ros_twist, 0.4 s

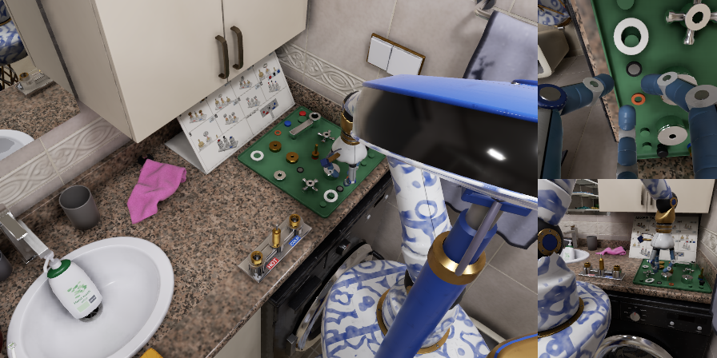R 487 -2 77, -1 0 -100, 100 -9 -1, 29, tips 0 -23 147, 20 12 147, -19 11 147. Base. Camera -260 428 1071, 61 -17 -77, -26 -97 1

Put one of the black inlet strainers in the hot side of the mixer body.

twist: {linear: {x: 0.014, y: 0.000, z: -0.011}, angular: {x: 0.01, y: -0.01, z: -0.24}}
gripper: {position: 0.030}
thumb: {thumb_x: 0.000, thumb_y: 0.000, thumb_z: 0.000}
index: {index_x: 0.000, index_y: 0.000, index_z: 0.000}
middle: {middle_x: 0.000, middle_y: 0.000, middle_z: 0.000}
cmd_vel: {linear: {x: 0.000, y: 0.000}, angular: {z: 0.000}}
